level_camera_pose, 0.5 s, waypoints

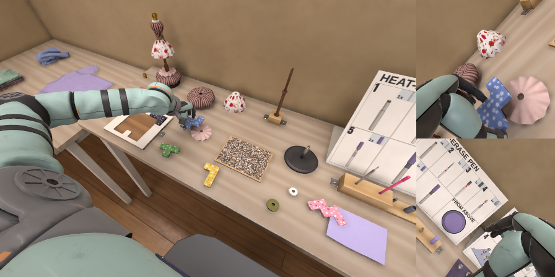R 638 260 -10, 0 100 0, 48 0 88, 81, tips 13 -10 103, 18 89 104, 3 89 105. L -92 515 487, 1 100 -1, -50 0 -87, 30, tips 13 -10 105, 13 -68 105, 5 -37 53. Base. Head 29 48. Camera 566, -3 79 62, 100 4 0
R659565248500600500548500588081t500500500i500500500m500500500 L477629372501600499450500413030t500500500i500500500m500500500 B500500500 E500500

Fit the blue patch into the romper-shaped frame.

L441628378502600498449499414015t500489499i501511499
